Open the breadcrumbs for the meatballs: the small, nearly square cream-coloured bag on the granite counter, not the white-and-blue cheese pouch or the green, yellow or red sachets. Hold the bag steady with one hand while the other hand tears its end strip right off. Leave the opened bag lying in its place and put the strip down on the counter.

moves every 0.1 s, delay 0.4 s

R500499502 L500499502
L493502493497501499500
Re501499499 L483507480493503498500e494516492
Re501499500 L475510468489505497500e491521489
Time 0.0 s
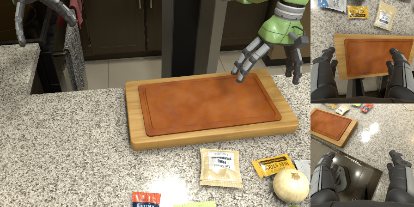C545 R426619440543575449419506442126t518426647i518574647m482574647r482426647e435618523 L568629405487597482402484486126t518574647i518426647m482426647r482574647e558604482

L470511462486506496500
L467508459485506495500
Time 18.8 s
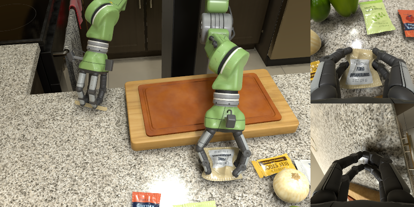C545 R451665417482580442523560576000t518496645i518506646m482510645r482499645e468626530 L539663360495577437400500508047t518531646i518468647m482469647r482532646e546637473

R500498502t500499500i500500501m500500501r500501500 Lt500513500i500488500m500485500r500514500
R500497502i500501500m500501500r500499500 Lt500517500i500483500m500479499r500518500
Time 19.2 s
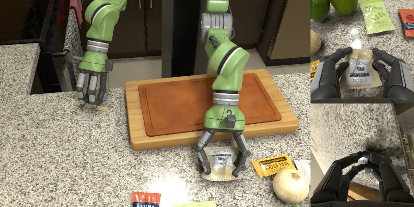C545 R451665417482580442523560576000t518496645i518506646m482510645r482499645e468626530 L539663360495578437400500508047t518531646i518468647m482468646r482532646e546637473

R500496501t500497499i500503499m500503499r500497499 Lt500513500i500486500m500489501r500513500
R500496501t500489500i500511499m500510500r500485500 Lm500493500
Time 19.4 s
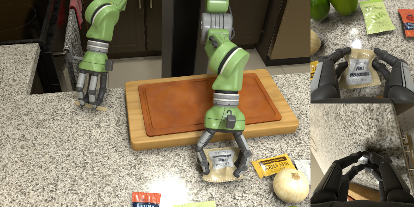C545 R451665417483580442523560576000t518495646i518507646m482510646r482499645e468626530 L539663360495578437400500508053t518535646i518465647m482465646r482535647e546637473

R500496502t500483501i500516500m500516500r500479501 Lm500497500
R500494503t500481502i500519501m500519501r500477502
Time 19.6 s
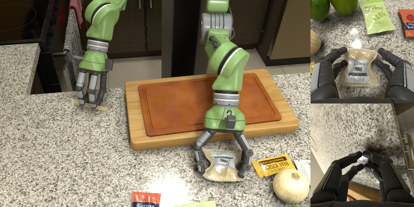C545 R451664417482580442523560576000t518493646i518509647m482513646r482497646e468626530 L539663360495578437400500508080t518549647i518452647m482449646r482549647e546637473

R501491506t500481501i500519501m500519501r500478501
R502485508t500484500i500516500m500518500r500482500 L500492502
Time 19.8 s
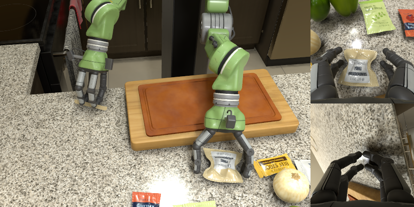C545 R451664417482580442523560576001t518492645i518509646m482513646r482496645e468625530 L539663360495578437400500508101t518559647i518442647m482441647r482559647e546637473

R503481510i500511500m500511500r500488500 L500483504
R503475512m500504500 L500471508
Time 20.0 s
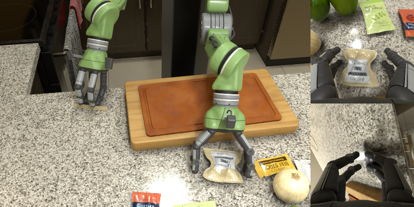C545 R451663417482580442523560576011t518487645i518514646m482518646r482490645e468625530 L539663360495578437400500508106t518561647i518439647m482439647r482561647e546637473

R504470514m500499500 L501463514501500500500
R504467515m500497500 L502458520503500500500
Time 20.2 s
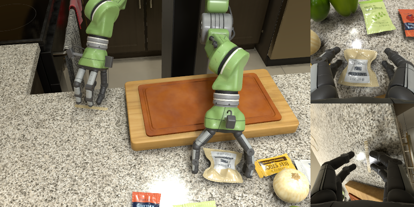C545 R451662418482580442523560576041t518472647i518528647m482532646r482473647e468625530 L539663359495578437400500508107t518562647i518439647m482438647r482561647e546637473

R503466514 L502458526505500500500
R503468511 L503461528505500499500
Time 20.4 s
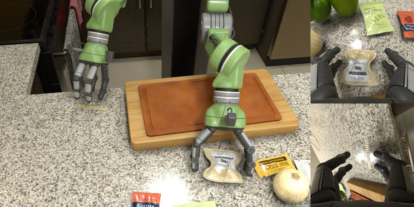C545 R452658419482580442523560576058t518463646i518536646m482541646r482463646e468625531 L539660360495578437400500508107t518562647i518439647m482438647r482561647e546637472

R503472509 L503467527505500499500
R502482507 L502477519504500499500
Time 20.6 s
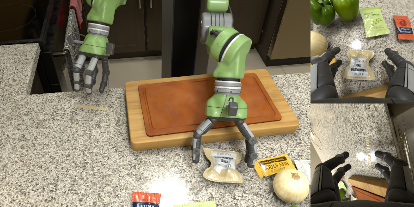C545 R453652422482580442523561576061t518461646i518538647m482541647r482462647e468624533 L539653362494578437400500508107t518562647i518439647m482438647r482561647e546636472

R500492504
hold
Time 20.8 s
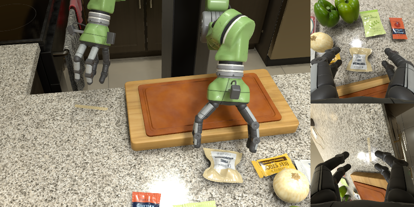C545 R454645425482580442523561576062t518461646i518539647m482540646r482461647e468623533 L539645367494579439400499508107t518562647i518439647m482438647r482561647e546634471

hold
hold
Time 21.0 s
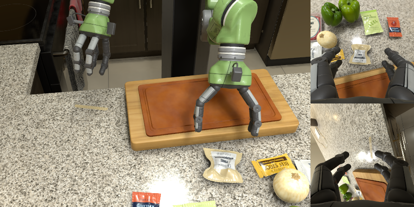C545 R454640426482580442523561576062t518461646i518539647m482539646r482461647e469621533 L540638373495581442400500508107t518562647i518439647m482438647r482561647e546633471

R500499502 L500498502
hold
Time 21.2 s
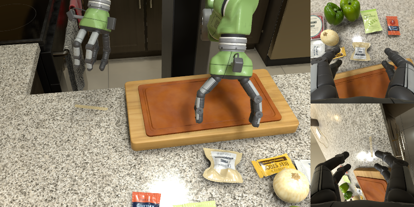C545 R454638427482580442523560576062t518461646i518539647m482539646r482461647e469621533 L540635375495582443400500508107t518562647i518439647m482438647r482561647e546632470

hold
hold
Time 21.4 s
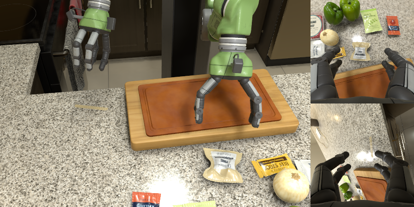C545 R454638427482580442523560576062t518461646i518539647m482539646r482461647e469621533 L540636374495582444400500508107t518562647i518439647m482438647r482561647e546632470

hold
hold
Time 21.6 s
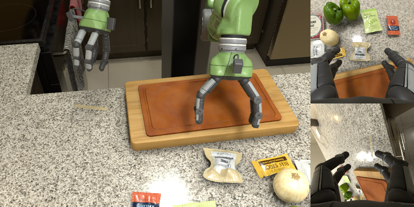C545 R454638427482580442523560576062t518461646i518539647m482539646r482461647e469621533 L540636374495582444400500508107t518562647i518439647m482438647r482561647e546632470

hold
hold
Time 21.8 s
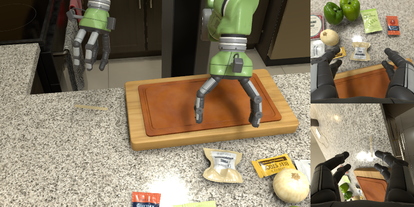C545 R454638427482580442523560576062t518461646i518539647m482539646r482461647e469621533 L540635375495582444400500508107t518562647i518439647m482438647r482561647e546632470

hold
hold
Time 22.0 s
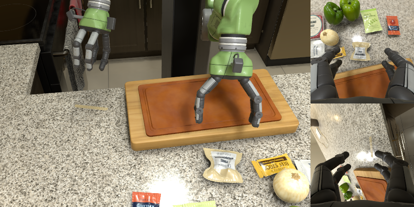C545 R454638427482580442523560576062t518461646i518539647m482539646r482461647e469621533 L540635374495582444400500508107t518562647i518439647m482438647r482561647e546632470

hold
hold
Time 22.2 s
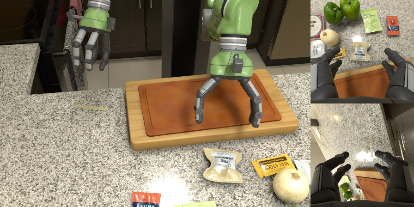C545 R454638427482580442523560576062t518461646i518539647m482539646r482461647e469621533 L540635374495582444400500508107t518562647i518439647m482438647r482561647e546632470

hold
hold
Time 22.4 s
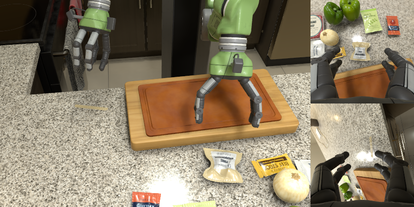C545 R454638427482580442523560576062t518461646i518539647m482539646r482461647e469621533 L540635374495582444400500508107t518562647i518439647m482438647r482561647e546632470

done
